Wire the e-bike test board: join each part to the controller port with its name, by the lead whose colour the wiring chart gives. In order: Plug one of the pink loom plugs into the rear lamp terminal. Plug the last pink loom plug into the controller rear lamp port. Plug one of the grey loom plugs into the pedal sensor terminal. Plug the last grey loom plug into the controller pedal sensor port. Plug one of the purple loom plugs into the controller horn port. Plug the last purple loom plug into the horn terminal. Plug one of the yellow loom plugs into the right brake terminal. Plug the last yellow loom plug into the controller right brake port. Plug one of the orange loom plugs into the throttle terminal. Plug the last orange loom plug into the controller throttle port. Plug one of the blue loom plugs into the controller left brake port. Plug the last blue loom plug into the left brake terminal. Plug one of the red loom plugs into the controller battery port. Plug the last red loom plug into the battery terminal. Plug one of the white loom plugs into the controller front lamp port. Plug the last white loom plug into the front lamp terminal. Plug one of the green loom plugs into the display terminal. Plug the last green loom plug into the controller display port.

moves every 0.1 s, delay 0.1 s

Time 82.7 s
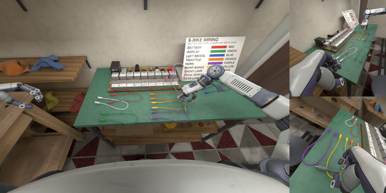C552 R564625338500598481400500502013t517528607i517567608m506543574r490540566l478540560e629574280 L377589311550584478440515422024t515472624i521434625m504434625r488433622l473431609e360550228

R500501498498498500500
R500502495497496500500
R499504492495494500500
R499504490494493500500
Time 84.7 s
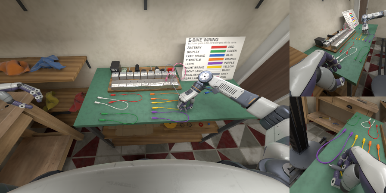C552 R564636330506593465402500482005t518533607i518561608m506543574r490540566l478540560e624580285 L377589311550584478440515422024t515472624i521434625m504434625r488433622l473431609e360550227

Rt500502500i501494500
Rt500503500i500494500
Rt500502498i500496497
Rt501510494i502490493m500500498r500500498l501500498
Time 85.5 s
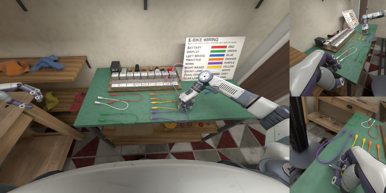C552 R564636330506593465402500482000t518535605i519556607m506543570r490540562l479540556e624580285 L377589311550584478440515421024t515472624i521434625m504434625r488433622l473431609e360550227

Rm500500497r500500497l500500498
Rt502519489i504482488m500500497r500500497l500500498
hold
R500495500m500500497r500501497l500501498
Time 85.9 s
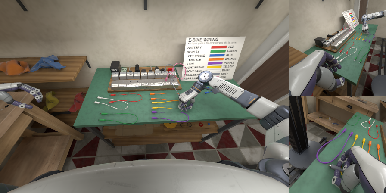C552 R564636330506593465402500482000t518535606i519556608m506543566r490540559l479540554e624580285 L377589311550584478440515421024t515472624i521434625m504434625r488433622l473431609e360550227

R500487500
R497474502503500500500
R492462506508501500500m500501498r500501499l500501498e507483499
R483452512515502501500
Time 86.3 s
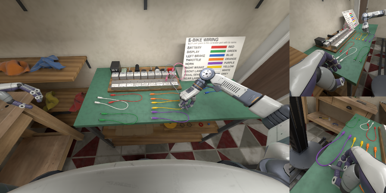C552 R563627331506595469402501483000t518535606i519556608m506544564r490541557l478541552e625577285 L377589311550584478440515421024t515472624i521434625m504434625r488433622l473431609e360550227

R474447519522503501500
R466449525527504501500m500501500r499502499
R460455531529505501500
R455462534529504502500
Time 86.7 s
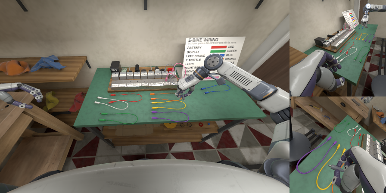C552 R551608341504600501401505488001t518535606i519556608m506545563r490543556l478542551e626571287 L377589311550584478440515422024t515472624i521434625m504434625r488433622l473431609e360550228

R452466536530504502500
R453471537530504502500
R456475537530504502500e482499522
R459480537530504502500
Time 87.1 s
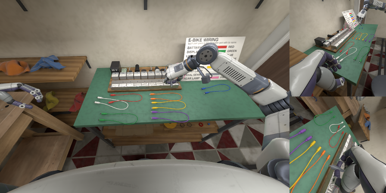C552 R533596356503592539400505496001t518535606i519556608m506545563r489543556l478542551e619571296 L377589311550584478440515422024t515472624i521434625m504434625r488433622l473431609e360550227

R463485536530504502500
R467492536530505502500
R472498537530505501500
R476507536529504501500
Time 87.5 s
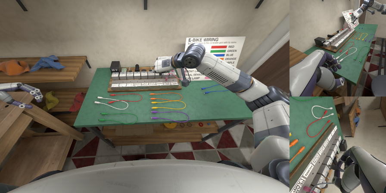C552 R520591372505571571400503504001t518535606i519556608m506545563r489543556l478542551e612575302 L377589311550584478440515422024t515472624i521434625m504434625r488433622l473431609e360550228

R479518534528504501500
R484534526522503501500
R490547516515502500500
R497550508508501500500
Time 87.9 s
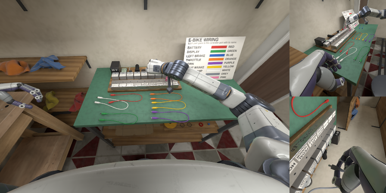C552 R513600383507547588400500508001t518535606i519556608m506545563r489543556l478542551e605588301 L377589311550584478440515422024t515472624i521434625m504434625r488433622l473431609e360550227

R500544504
R500530502502500500500
hold
R500505500
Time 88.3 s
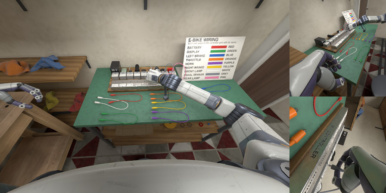C552 R513612384507544590400499508001t518535606i519556608m506545563r489543556l478542551e603595297 L377589311550584478440515422024t515472624i521434625m504434625r488433622l473431609e360550227

hold
hold
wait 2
R501502500500500505500
R502505500501500510500
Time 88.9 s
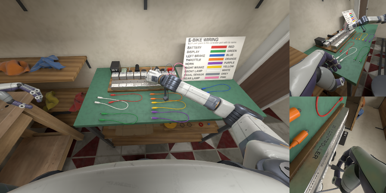C552 R513612384507544590400499508001t518535606i519556608m506545563r489543556l478542551e603596296 L377589311550584478440515421024t515472624i521434625m504434625r488433622l473431609e360550227

R502506500501500509500
R501505500
R500504500
R499504500
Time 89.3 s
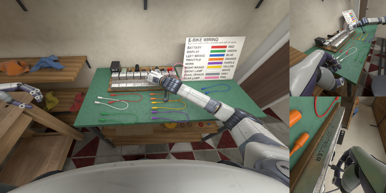C552 R513614384503544590401490508001t518535606i519556608m506545563r489543556l478542551e604599293 L377589311550584478440515421024t515472624i521434625m504434625r488433622l473431609e360550227

R500503500
R500504500
hold
hold
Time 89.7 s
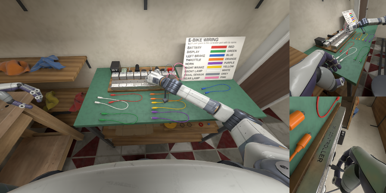C552 R513615384503543590401490508001t517535606i519556608m506545563r489543556l478542551e603600293 L377589311550584478440515422024t515472624i521434625m504434625r488433622l473431609e360550228

hold
R500504500
R499506499
R498508498i504481486
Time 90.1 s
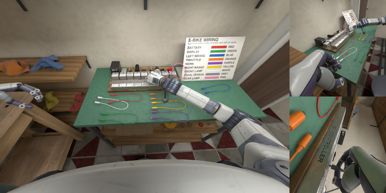C552 R513615384503543590401490508001t517535606i519556608m506545563r489543556l478542551e603600293 L377589311550584478440515422024t515472624i521434625m504434625r488433622l473431609e360550228

R499509498
R500510499
R500510499
R501510500
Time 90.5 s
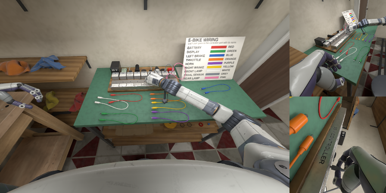C552 R513616384502543590401489508001t516535606i519556608m506545563r489543556l478542551e603601293 L377589311550584478440515422024t515472624i521434625m504434625r488433622l473431609e360550228

R501510500
R501511500
R501512500
hold
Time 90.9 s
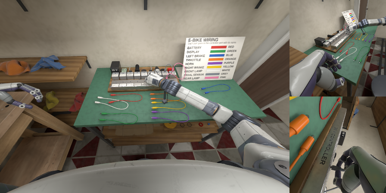C552 R513617384502543590401489508001t515535606i519556608m506545563r489543556l478542551e603602293 L377589311550584478440515422024t515472624i521434625m504434625r488433622l473431609e360550228

hold
R501509501
R502510500
R502511500
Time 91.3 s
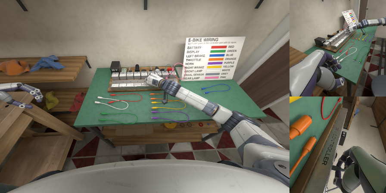C552 R513618384502543590401489508001t515535606i519556608m506545563r489543556l478542551e603602292 L377589311550584478440515422024t515472624i521434625m504434625r488433622l473431609e360550228

R502512500t506519488
hold
hold
R502509500
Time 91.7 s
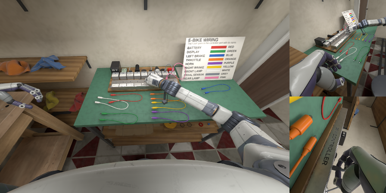C552 R513618384502542591401489508000t515535606i519556608m506545563r489543556l478542551e603602292 L377589311550584478440515422024t515472624i521434625m504434625r488433622l473431609e360550228

R502507500
R501504500
R501502500
R502500500
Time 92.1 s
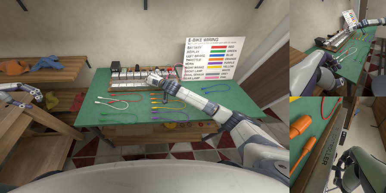C552 R513618384503543590401489508001t515535606i519556608m506545563r489543556l478542551e603601292 L377589311550584478440515422024t515472624i521434625m504434625r488433622l473431609e360550228

R502498500
hold
R501498499
hold
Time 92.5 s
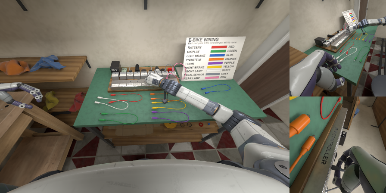C552 R513617383503544590401490508001t517535606i519556608m506545563r489543556l478542551e603601292 L377589311550584478440515421024t515472624i521434625m504434625r488433622l473431609e360550227

R501499499
hold
Rt503510495i502490494
Rt499500500i500499500
Rt499498500i499502500
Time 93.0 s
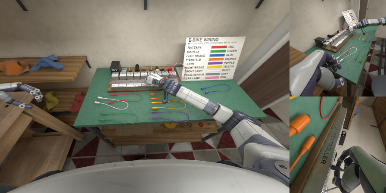C552 R513617383503543590401490508002t518535606i521557609m506545563r489543556l478542551e603601292 L377589311550584478440515422024t515472624i521434625m504434625r488433622l473431609e360550227

Rt499495501i498503499
Rt500491501i499510499m500499503r500499502l500499501
Rt500493500i498510498m500499507r501497503l501497503
Rt500498499i498506499m500498507r500499505l501498505
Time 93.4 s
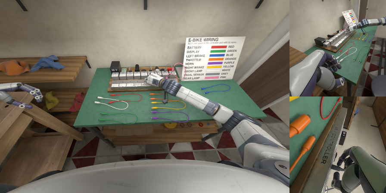C552 R513617383503544590401490508014t517526607i518566608m506544566r490541558l478540552e603601292 L377589311550584478440515421024t515472624i521434625m504434625r488433622l473431609e360550227

Rt501501499i499501500m500500506r500499504
R500498495i500499501m500500504
R499494485499500501500m500500503r500500502l500500502
R499485477495500504500i500499500m500500502r500500502
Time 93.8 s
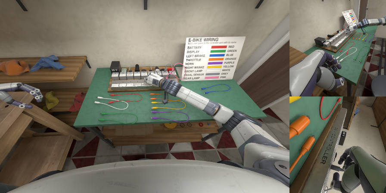C552 R513616381503544590401489508014t517527606i517567608m506543573r490541562l478539556e604601291 L377589311550584478440515421024t515472624i521434625m504434625r488433622l473431609e360550227

R500474473489501508500r500500502l500500502
R501469474483502512500r500500502
R502474476479503514500r500500502l501500502
R503482480476504515500r500500502
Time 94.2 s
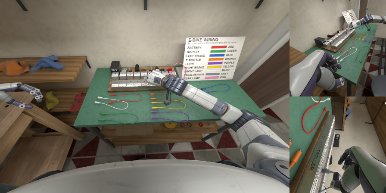C552 R513607371497561580403478514013t518527606i517567608m506544574r490541565l478539558e609596291 L377589311550584478440515421024t515472624i521434625m504434625r488433622l473431609e360550228

R504488482475505515500
R505492483475507514500
R505495483475509513500
R506497483475511512500
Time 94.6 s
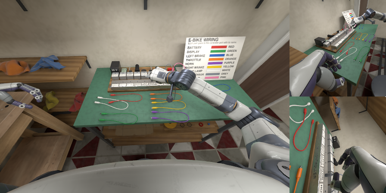C552 R515604363490582556411467531013t518527606i517567608m506544574r490541566l479539559e611593291 L377589311550584478440515421024t515472624i521434625m504434625r488433622l473431609e360550227

R506499481476513511500
R506502480477515511500
R506505478478516510500
R507507477479517510500
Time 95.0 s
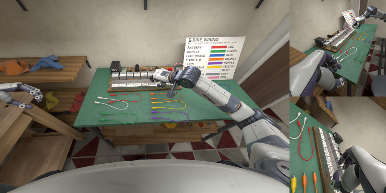C552 R517605354485594531424469557013t518527606i517567608m506544574r490541566l479539559e612594290 L377589311550584478440515421024t515472624i521434625m504434625r488433622l473431609e360550227

R508509476479518510500
R508512476480519510500
R508513475481520510500
R508514468482521510500
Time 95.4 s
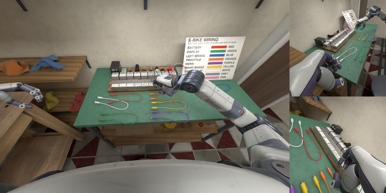C552 R520609344476597510445478581013t518527606i517567608m506544574r490541566l479539559e614598284 L377589311550584478440515421024t515472624i521434625m504434625r488433622l473431609e360550227

R509514457482521511500
R509512453483520511500
R508510456485519510500
R506507465488516508500
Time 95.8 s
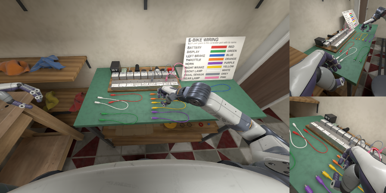C552 R523614327463593497472492596013t518527606i517567608m506544574r490541566l479539559e618601272 L377589311550584478440515421024t515472624i521434625m504434625r488433622l473431609e360550228

R504504476491512506500
R503501486494508504500
hold
hold
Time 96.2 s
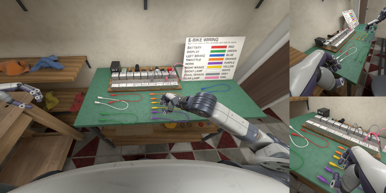C552 R524614320457590494485500599013t518527606i517567608m506544574r490541566l479539559e620602267 L377589311550584478440515421024t515472624i521434625m504434625r488433622l473431609e360550227

hold
B500501499
B500508489
B500520472
B500532455
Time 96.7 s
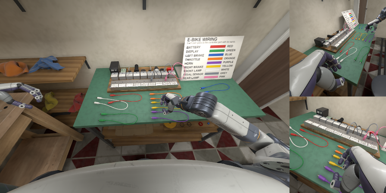C552 R524614320457590493484500599013t518527606i517567608m506544574r490541566l479539559e619602267 L377589311550584478440515421024t515472624i521434625m504434625r488433622l473431609e359550227

B499537447
B497534451
B497525464
B499511483
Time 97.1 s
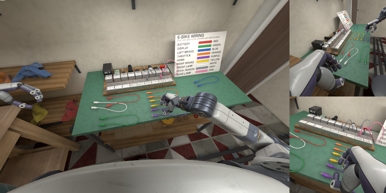C552 R524614320457590493484500599013t518527606i517567608m506544574r490541566l479539559e621602267 L377590311550583478440515422024t515472624i521434625m504434625r488433622l473431609e361550228

hold
hold
hold
hold
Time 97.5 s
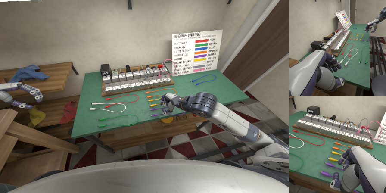C552 R524614320457590493484500599013t518527606i517567608m506544574r490541566l479539559e619602267 L377589311550584478440515422024t515472624i521434625m504434625r488433622l473431609e359550227

hold
hold
hold
hold
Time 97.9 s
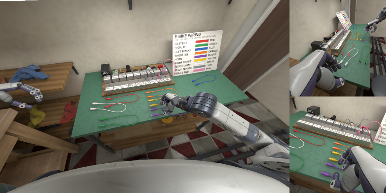C552 R524614320457590493484500599013t518527606i517567608m506544574r490541566l479539559e620602267 L377589311550584478440515421024t515472624i521434625m504434625r488433622l473431609e360550227

hold
hold
R495504500
R490509500
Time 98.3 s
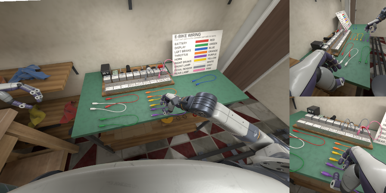C552 R524615320457590493484500599013t518527606i517567608m506544574r490541566l479539559e620603267 L377589311550584478440515421024t515472624i521434625m504434625r488433622l473431609e360550227

R484515501500499500500
R482519504
R485522504
R490525502
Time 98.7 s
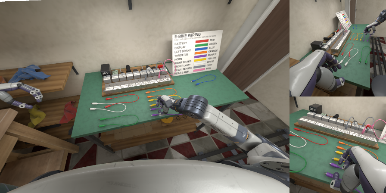C552 R517621321457590493483500599013t518527606i517567608m506544574r490541566l479539559e614609268 L377589311550584478440515422024t515472624i521434625m504434625r488433622l473431609e360550227

R496526496
R498526491
R500524491
R500521494
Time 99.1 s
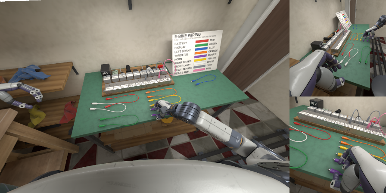C552 R516631319457590493483500599013t518527606i517567608m506544574r490541566l479539559e613612262 L377589311550584478440515422024t515472624i521434625m504434625r488433622l473431609e360550228

R501516497
R500511499
R500505500
hold
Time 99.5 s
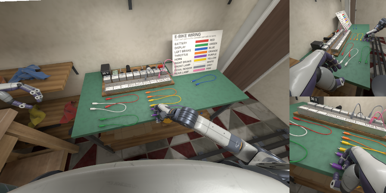C552 R516636318457590493483500599013t518527606i517566608m506544574r490541566l479539559e614612259 L377589311550584478440515422024t515472624i521434625m504434625r488433622l473431609e360550228

hold
hold
Rt500505500i501495500
hold
Ri501495500
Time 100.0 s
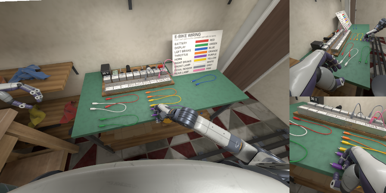C552 R516636318457590493483500599010t518530606i518564608m506544574r490541566l479539559e614612259 L377589311550584478440515421024t515472624i521434625m504434625r488433622l473431609e360550227

Ri500495500
Ri500495500
Rt499502500i500495500
Rt500503500i501495500
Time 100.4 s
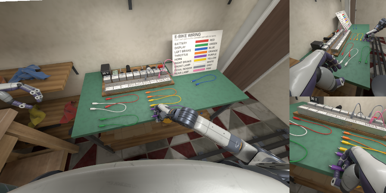C552 R516636318457590493483500599004t518532606i518558608m506544574r490541566l479539559e614612259 L377589311550584478440515421024t515472624i521434625m504434625r488433622l473431609e360550227

Rt500502499i500497499
Rt501510495i502491494m500500498r500500498l500500498
Rt502517490i503485489m500500497r500500497
Rt502514493i503487492m500500497r500500497l501500497
